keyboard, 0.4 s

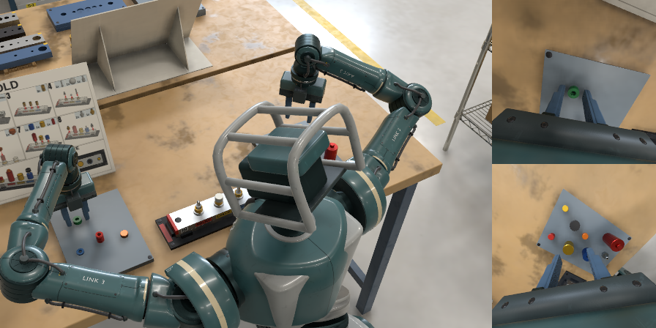R 174 992 1153, 0 100 0, 96 0 -28, 48. L -381 1109 884, 0 100 0, 88 0 48, 34. Base. Camera 1138, 2 72 70, 100 -3 0

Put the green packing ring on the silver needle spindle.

L> a1 f1
